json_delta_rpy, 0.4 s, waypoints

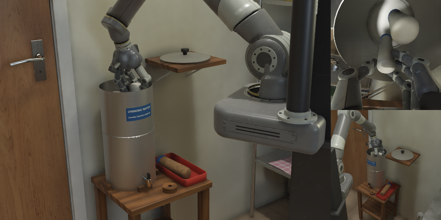R 660 -193 878, -1 -33 -94, 100 -6 1, 42, tips 0 -33 175, 30 21 178, 0 33 178, -30 11 178. Base. Camera -351 1169 1356, 51 -80 -32, -84 -53 -3

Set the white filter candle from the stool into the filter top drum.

{"arm": {"position": {"x": 0.2, "y": 0.0, "z": -9.4}, "rotation": {"roll": 0.0, "pitch": -0.1, "yaw": 0.0}, "grip": 0.18, "thumb": {"thumb_x": 0.0, "thumb_y": 22.4, "thumb_z": -7.4}, "index": {"index_x": 0.0, "index_y": -18.0, "index_z": -8.0}, "middle": {"middle_x": 0.0, "middle_y": -16.0, "middle_z": -5.0}, "ring": {"ring_x": 0.0, "ring_y": -5.0, "ring_z": -2.0}}, "base": {"forward": -0.1, "left": 0.0, "turn_left": 0.0}}
